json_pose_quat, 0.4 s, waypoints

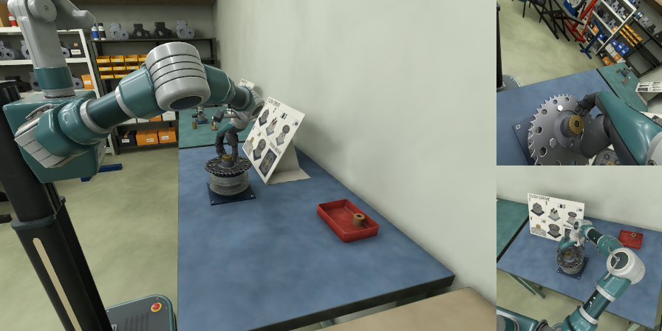R 497 -2 145, 0 0 -100, -39 92 0, 51, tips 14 14 124, 24 80 125, 6 79 125, -10 41 59, -21 40 54. Base. Camera 310 -816 480, 28 87 -41, 95 -32 -3
{"arm": {"position": [0.497, -0.002, 0.145], "rotation": [0.001, -0.199, 0.980, 0.001], "gripper": 0.051, "thumb": [0.014, 0.014, 0.124], "index": [0.024, 0.080, 0.125], "middle": [0.006, 0.079, 0.125], "ring": [-0.010, 0.041, 0.059], "little": [-0.021, 0.040, 0.054]}, "base": [0.000, 0.000, 0.000]}

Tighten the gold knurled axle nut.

{"arm": {"position": [0.495, -0.003, 0.185], "rotation": [0.011, -0.220, 0.976, 0.004], "gripper": 0.068, "thumb": [0.015, 0.003, 0.124], "index": [0.024, 0.091, 0.125], "middle": [0.006, 0.091, 0.125], "ring": [-0.010, 0.041, 0.064], "little": [-0.022, 0.040, 0.057]}}
